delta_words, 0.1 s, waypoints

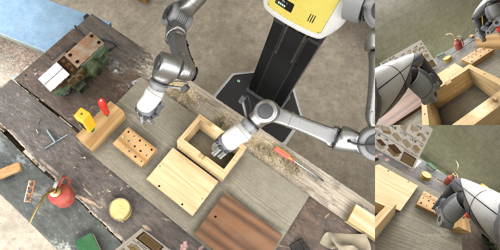R -108 1099 490, 1 99 -11, -66 -7 -75, 0, tips 23 48 87, 19 52 135, 7 47 80, -11 43 72. L 117 1108 389, -36 93 -9, 69 33 65, 0, tips 22 -48 87, 19 -51 134, 6 -47 81, -11 -43 72. Base. Camera 2055, 2 92 40, 100 -2 0

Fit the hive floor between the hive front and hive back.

R left 8 down 27 near 73 tipnear 7 cw 16t500500500i500500500m500500500r500500500 L left 22 down 24 near 96 tipaway 3 ccw 5 tipleft 3t500500500i500499500m500500500r500500500 B500501500
